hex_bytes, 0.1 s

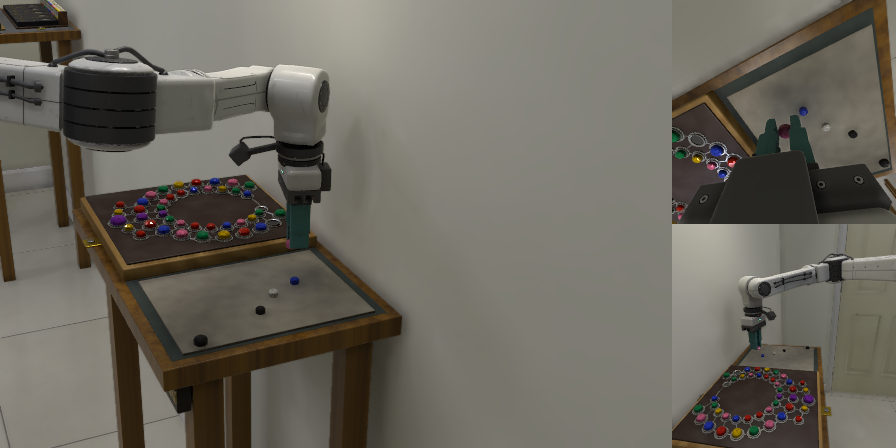R -39 535 1175, 0 100 0, 21 0 -98, 17. Base. Camera 600, 1 40 92, 100 -4 0

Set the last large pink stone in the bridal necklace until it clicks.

7E26D17FD80D7FF85FFFF800800800
